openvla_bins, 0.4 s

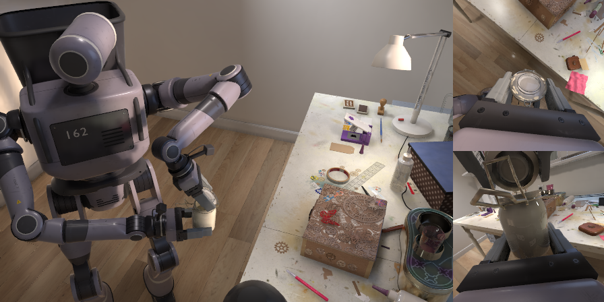R -61 214 1197, 99 -6 16, 16 58 -80, 72. L -54 133 1141, 49 66 57, 15 58 -80, 68. Camera 995, 0 -81 -59

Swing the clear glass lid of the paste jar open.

128 128 128 128 128 128 167 147 119 125 125 118 143 179
